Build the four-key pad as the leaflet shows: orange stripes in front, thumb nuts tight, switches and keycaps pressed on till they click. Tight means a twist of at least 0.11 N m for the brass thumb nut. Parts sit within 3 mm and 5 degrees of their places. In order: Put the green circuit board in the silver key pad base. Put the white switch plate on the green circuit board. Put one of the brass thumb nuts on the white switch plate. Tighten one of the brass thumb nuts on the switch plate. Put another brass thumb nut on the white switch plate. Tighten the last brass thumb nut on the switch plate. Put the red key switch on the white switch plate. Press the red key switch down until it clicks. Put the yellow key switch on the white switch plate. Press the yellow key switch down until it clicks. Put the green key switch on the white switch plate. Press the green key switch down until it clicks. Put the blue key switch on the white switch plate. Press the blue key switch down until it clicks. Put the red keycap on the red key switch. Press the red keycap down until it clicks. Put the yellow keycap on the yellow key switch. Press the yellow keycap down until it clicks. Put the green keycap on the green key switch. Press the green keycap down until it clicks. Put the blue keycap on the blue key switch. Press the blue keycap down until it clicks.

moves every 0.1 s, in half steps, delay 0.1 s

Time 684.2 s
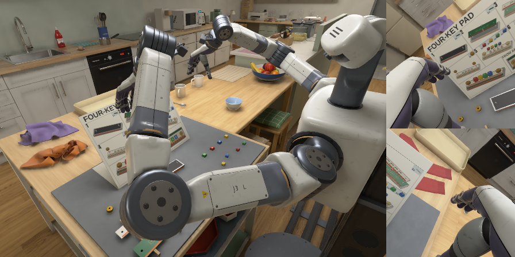C532 R505576490500600500422500563096t515488623i521606624m504606625r487607622l472604602e596560502 L461571392500600500578500437096t515512623i521394624m504394625r487393622l472396602e482568306

hold
R500496500 L500494500
R500482500e500482500 L500482500e500482500
R500464500e500464500 L500466500e500464500
R500450500e500452500 L500452500e500452500
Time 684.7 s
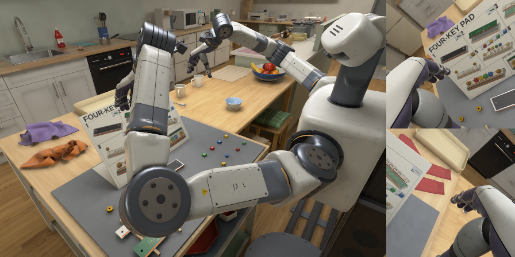C532 R505574491500600500423500563096t515488623i521606624m504606625r487607622l472604602e596559501 L461569392500600500578500437096t515512623i521394624m504394625r487393622l472396602e482567306

R502444500e498448498 L500444498e500450504
R500448500e498452498 L500446500e500452504
R500456500e500458500 L500456500e500456502
R498460500e500458500 L500460500e500458500
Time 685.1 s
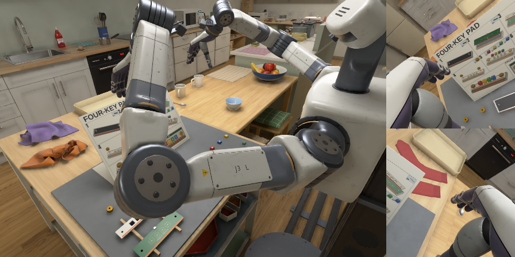C532 R505563491500600500423500563096t515488623i521606624m504606625r487607622l472604602e596549501 L461558392500600500578500437096t515512623i521394624m504394625r487393622l472396602e481557307

R500462500e502458502 L500462500e500460498
R500472500e502466502 L500472500e501464494
L500488500
R500500500
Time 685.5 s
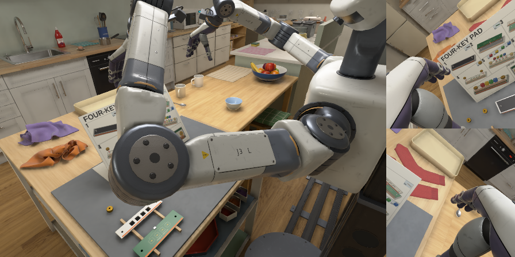C532 R505556490500600500422500563096t515488623i521606624m504606625r487607622l472604602e596541501 L461551391500600500578500437096t515512623i521394624m504394625r487393622l472396602e482549306

hold
hold
hold
hold
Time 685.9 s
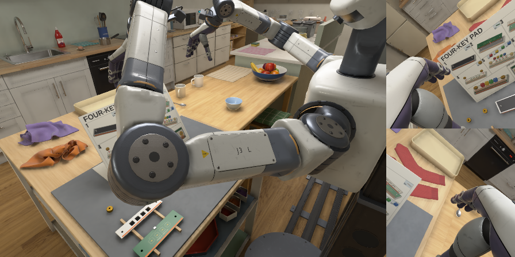C532 R505557491500600500423500563096t515488623i521606624m504606625r487607622l472604602e596541502 L461551392500600500578500437096t515512623i521394624m504394625r487393622l472396602e482548306

B500495501
B500483505
B500468509
B500455512
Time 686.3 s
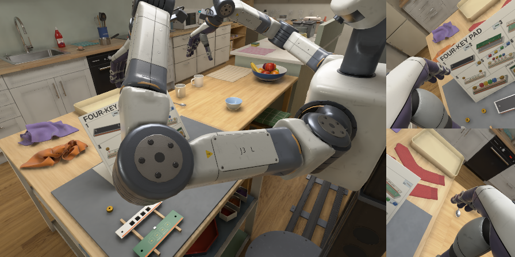C532 R506556492500600500422500562096t515488623i521606624m504606625r487607622l472604602e597540504 L463552393501600500578500438096t515512623i521394624m504394625r487393622l472396602e484548308

B499446514
B498441515
B498441516
B498447515
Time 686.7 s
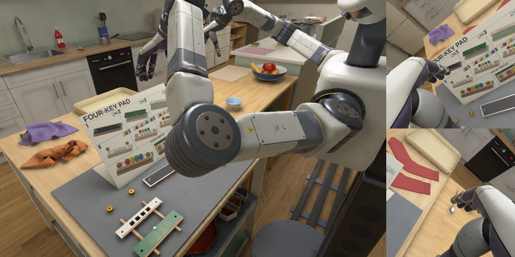C532 R517556507500600500419500559096t515488623i521606624m504606625r487607622l472604602e606540520 L478551406500600500581500441096t515512623i521394624m504394625r487393622l472396602e500548319

B498456512
B498468508
B498485504
hold
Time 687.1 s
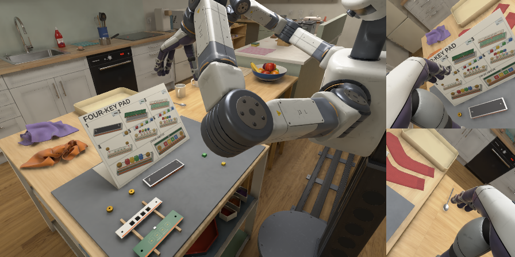C532 R524557517500600500418500557096t515488623i521606624m504606625r487607622l472604602e614540535 L489551415500600500583500444096t515512623i521394624m504394625r487393622l472396602e515548330

hold
hold
hold
hold
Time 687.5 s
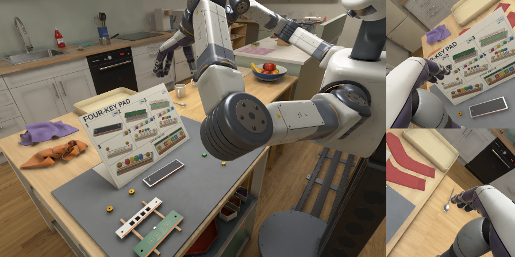C532 R523556515500600500417500556096t515488623i521606624m504606625r487607622l472604602e614540535 L488551413500600500583500444096t515512623i521394624m504394625r487393622l472396602e516548330

L504498502
hold
hold
hold
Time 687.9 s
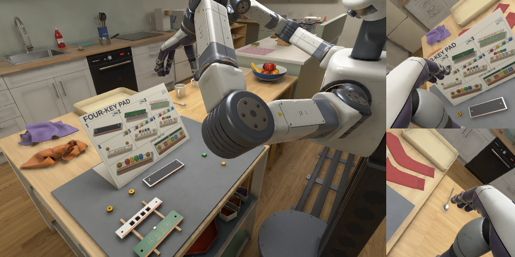C532 R524556516500600500417500556096t515488623i521606624m504606625r487607622l472604602e614540535 L488551414500600500583500444096t515512623i521394624m504394625r487393622l472396602e516548331

hold
hold
Lr500503501
Li501500500m501500500r500525500l501510505
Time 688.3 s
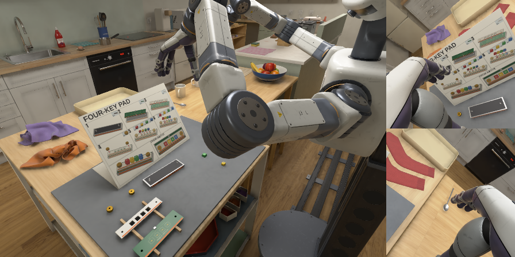C532 R524556516500600500417500556096t515488623i521606624m504606625r487607622l472604602e614540535 L488551414500600500583500444096t515512623i521394624m504394625r487393622l472396602e516548331

Li502500500m502500500r501555484l504540505
Lr502560458l507562484
Li502500500r502539446l506553457
Ll503526456
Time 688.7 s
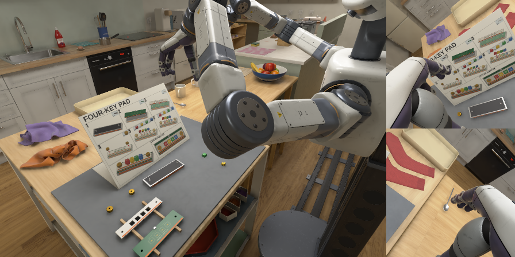C532 R524556516500600500417500556096t515488623i521606624m504606625r487607622l472604602e614540535 L488551414500600500583500444096t515512623i523394624m506394625r489455595l477449599e516548331

Ll500503472
Lr500500495l500500492
L498504498t500494501i500509501m500507500l501499496
L496518485t500488501i500515501m500512500
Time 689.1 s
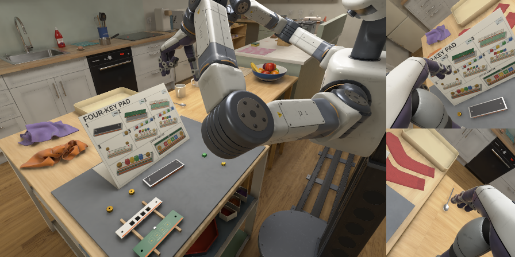C532 R524556516500600500417500556096t515488623i521606624m504606625r487607622l472604602e614540535 L488551414500600500583500444096t515512623i524395624m506394625r490460566l478462562e516548331

L493534471t500487501i500514500m500512500
L489554456500502500500t500487500i500511500m500512500l500500499
L484568444t500495500i500505500m500510500
L481578435500502500500t500494500i500504500m500505500
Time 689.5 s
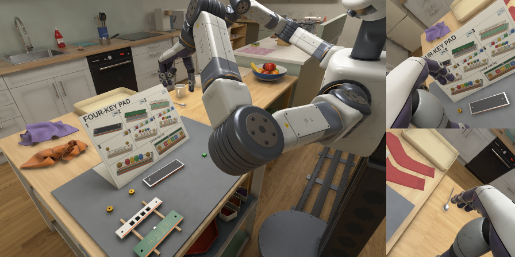C532 R524556516500600500417500556096t515488623i521606624m504606625r487607622l472604602e614540535 L487559408500600500582500443071t515497624i524412625m506409625r490460566l479461560e519552325

L482582433500502500500t500497500i500501500m501500500
L482584431500504500500t500487500i500506500m500504500r500500499l500500499
L482584431t500499500i500501500m500501500r500500501l501500500
L482586429500502500500t500488499i500506500m500507499r500500499l501500499
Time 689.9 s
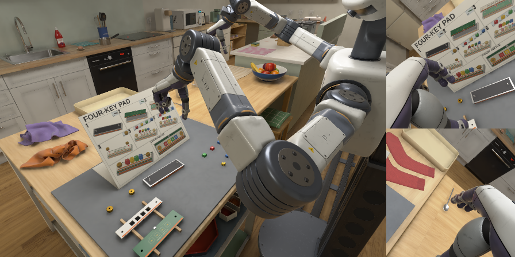C532 R524556516500600500417500556096t515488623i521606624m504606625r487607622l472604602e614540535 L482576394500600500581500441058t515489624i524417625m506414625r490460565l478461559e529560311

L482584431500502500500t500504500i500497500m501500500r500500501l501500500
L480586431500502500500m500499500
L480584431500502500500
L480586429500502500500i500499500m500499500e554508466
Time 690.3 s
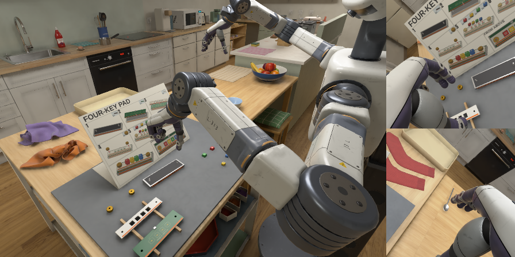C532 R524556516500600500417500556096t515488623i521606624m504606625r487607622l472604602e614540535 L478594380500600500580500440060t515490624i524415625m507415625r490460566l479461559e542564300

L482586431500504500500e547508473
Re498502500 L482586431e541506479
L480584431500502500500
L480584431
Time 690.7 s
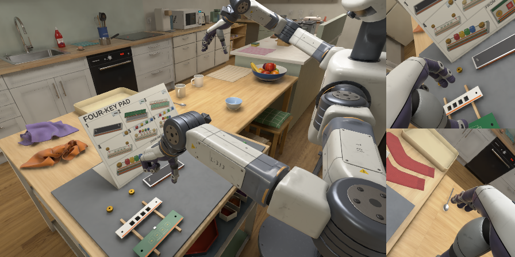C532 R524556516500600500417500556096t515488623i521606624m504606625r487607622l472604602e614541535 L474611366500600500579500438062t515491624i524415625m507414625r490460566l479461559e552566294

L482584433500502500500
L483578438
L486570446500502502500
L490556463500502502500
